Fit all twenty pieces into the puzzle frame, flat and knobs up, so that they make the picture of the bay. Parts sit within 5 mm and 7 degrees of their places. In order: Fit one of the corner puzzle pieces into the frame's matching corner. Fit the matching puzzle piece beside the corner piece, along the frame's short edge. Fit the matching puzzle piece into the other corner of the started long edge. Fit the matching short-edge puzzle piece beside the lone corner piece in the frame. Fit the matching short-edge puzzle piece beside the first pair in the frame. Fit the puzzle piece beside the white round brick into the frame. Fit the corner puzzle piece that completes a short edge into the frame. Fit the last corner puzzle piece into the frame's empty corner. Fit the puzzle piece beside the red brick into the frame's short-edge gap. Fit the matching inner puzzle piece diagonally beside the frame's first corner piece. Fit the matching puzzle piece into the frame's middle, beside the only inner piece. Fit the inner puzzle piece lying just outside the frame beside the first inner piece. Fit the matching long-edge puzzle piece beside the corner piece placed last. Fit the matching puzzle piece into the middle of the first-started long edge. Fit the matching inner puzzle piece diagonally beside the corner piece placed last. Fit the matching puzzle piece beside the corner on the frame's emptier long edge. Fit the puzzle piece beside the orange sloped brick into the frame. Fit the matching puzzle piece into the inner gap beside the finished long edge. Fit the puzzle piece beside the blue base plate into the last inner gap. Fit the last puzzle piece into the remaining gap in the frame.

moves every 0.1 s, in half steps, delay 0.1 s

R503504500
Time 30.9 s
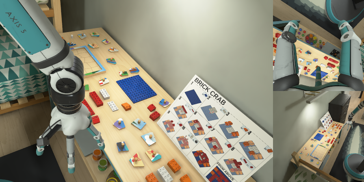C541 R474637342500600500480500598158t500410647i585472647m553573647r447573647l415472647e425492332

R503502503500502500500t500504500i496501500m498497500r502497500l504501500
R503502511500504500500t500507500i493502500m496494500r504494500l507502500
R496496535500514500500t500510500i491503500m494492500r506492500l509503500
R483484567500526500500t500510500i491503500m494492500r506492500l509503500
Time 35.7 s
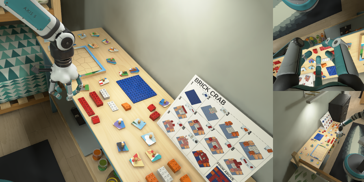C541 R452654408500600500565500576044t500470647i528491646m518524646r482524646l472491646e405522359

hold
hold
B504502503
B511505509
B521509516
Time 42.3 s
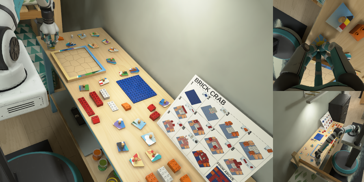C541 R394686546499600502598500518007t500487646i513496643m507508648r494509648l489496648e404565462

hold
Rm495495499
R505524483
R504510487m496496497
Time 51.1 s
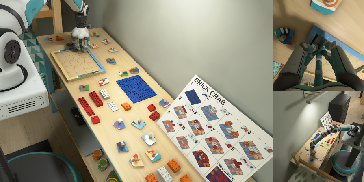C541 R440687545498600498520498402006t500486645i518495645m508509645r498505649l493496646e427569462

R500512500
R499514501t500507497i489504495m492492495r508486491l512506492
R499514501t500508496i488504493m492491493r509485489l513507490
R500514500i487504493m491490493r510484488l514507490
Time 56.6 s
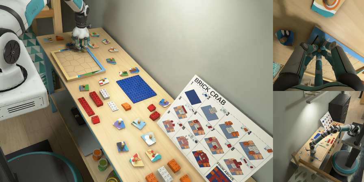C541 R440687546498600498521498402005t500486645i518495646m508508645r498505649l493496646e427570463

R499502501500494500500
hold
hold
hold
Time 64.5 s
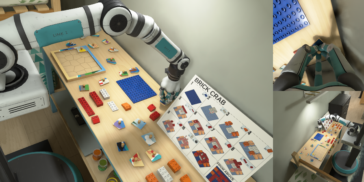C541 R570684451500600500570500428008t500490647i512496647m508511647r493510647l490497647e492569414

R463446550500484500500
R445464574500478500500
R427482596500474500500
R414496603500470500500
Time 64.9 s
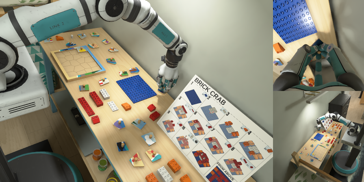C541 R563672461500600500577500436008t500490647i512496647m508511647r493510648l490497647e486559418

R408500603501470501500
R404498599501470501500
R401498596500468500500
R397498592500468500500
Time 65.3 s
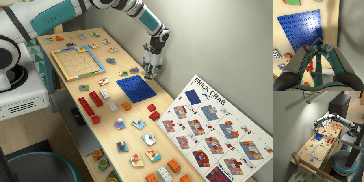C541 R544672484500600500589500455008t500490647i512496647m508511647r493510648l490497647e477556429

R392498588501468501500
R390498582501470501500i490503494r509487491l510503494
R388498578501470501500
R384498574500468500500
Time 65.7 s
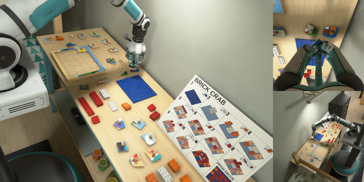C541 R521671504500600500597500478008t500490647i513496647m508511647r493510648l490497647e466553439

R381498568500468500500
R378496563501470501500
R376496558501470501500
R372498554501468501500
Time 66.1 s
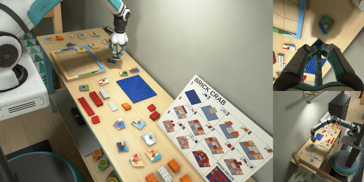C541 R495671520500600500600500501008t500489647i513496647m508511647r493510647l490497647e453551447

R371498550501468501500
R371498544500470500500
R369498537500470500500t501511495r510487491l509503495
R377498532501472501500
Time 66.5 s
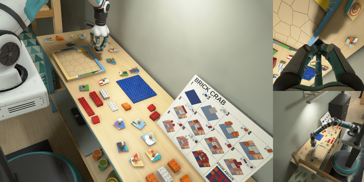C541 R464670533501600500596500527008t500489647i513496647m508511647r493510647l490497647e436550453

R396498524500476503500
R425498514499482501500t501511493m492490493r510486490l510504494
R458500506500490500500
R482500502501496501500
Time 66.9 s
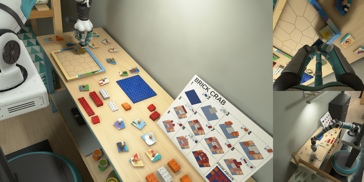C541 R445670537500600499591500541008t500490647i513496647m508511647r494510648l490497647e429550455

R496500499
hold
hold
hold
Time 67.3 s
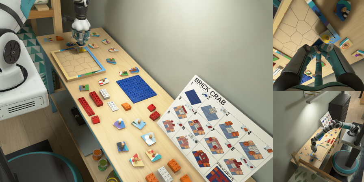C541 R443669538499600500590501543008t500490647i512496647m508511647r493510648l490497647e428550455

hold
Rt501512493i491503495r511485489l509503495
R501500496
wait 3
R487506499
R472512500
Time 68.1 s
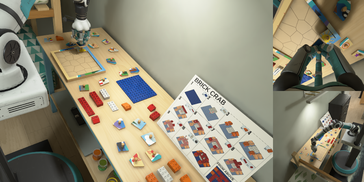C541 R443669538499600500590501543008t500490647i513496647m508511647r494510648l490497647e428550455

R456524502
R449536504
R453542502
R465544502
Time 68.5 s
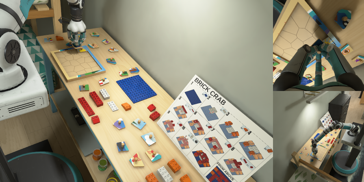C541 R433676539500600500590501543008t500490647i513496647m508511647r494510648l490497647e423554458

R480538500
R494532497
R500524497
R500518497
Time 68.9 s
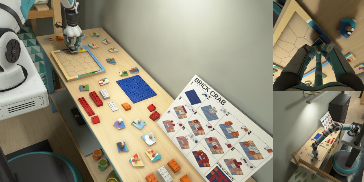C541 R430683539500600500590501543008t500490647i513496647m508511647r494510648l490497647e422558460

R499512501
R500508503
R501506504
hold
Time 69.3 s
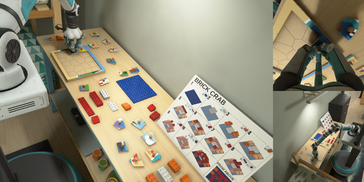C541 R430686540500600500590501543008t500490647i513496647m508511647r494510648l490497647e422560461

hold
hold
Rt500506497i496502498m496495497r506492495l505501498
R500498500t500499500i499500500m500499500r500499500l501500500
Ri501500500m500501500r500501500l499500500
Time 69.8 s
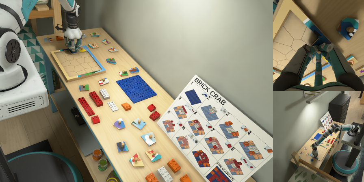C541 R430686540499600500590501543008t500490647i513496647m508511647r493510648l490497647e422561461

hold
R500500497t500500499i501500499m500501499r500501499l499500499
Rt500499499m501501499r499501499l499500499
Rt500495499i504498499m503504499r497504499l496498499
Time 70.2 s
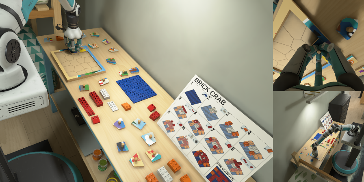C541 R430686541499600500590501543012t500488647i514496647m509513647r492512648l488497648e422561461

Rt500490500i507497500m505506500r495506499l492497500
R500496497t500489500i510497500m506508500r494507499l490496500
R500488497t500490500i511497500m506509500r494508500l489496500
R500472497t500490500i511496500m507509500r493508500l489496500
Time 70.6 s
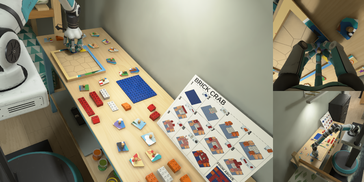C541 R430686540499600500590501543027t500479646i520493646m513518646r488517646l482494647e422561461

R501456493499502499500t500492500i509497500m505507500r494507500l490497500
R512446479499510499500i505498500r496505500
R525448463500520500500i501500500m501501500l497499500
R546464436500536500500m499499500
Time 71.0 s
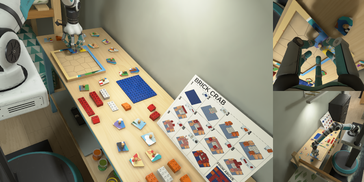C541 R432676538500600499592500538049t500468646i532490646m520527646r481526646l470490647e423551456

R562482410500552500500
R573494396500562500500
R576500390500564500500
R577502388500564500500
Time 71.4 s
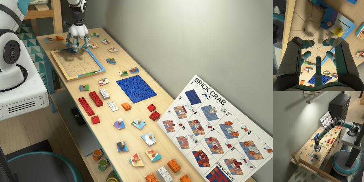C541 R444672522500600500600500506049t500468646i531490646m519526646r481526646l469490647e429540449

R577502388500566500500
R577500388497566500500
R577500388497564500500
R577502388499564499500
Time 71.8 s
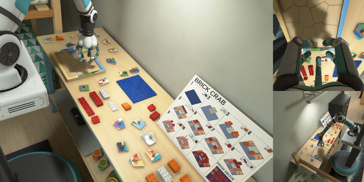C541 R460672498499600500591501458049t500468646i531490646m519526646r481526646l469490647e438531439

R579502387499566499500
R580502388500566500500
R577502388500564500500
R577502388499564499500
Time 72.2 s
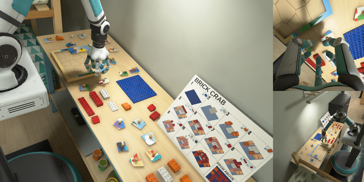C541 R478672474499600500559501420049t500468646i531490646m519526646r481526646l469490647e447525427

R577500388499564499500
R577500388499564499500
R579502390499566499500
R579502390499566499500
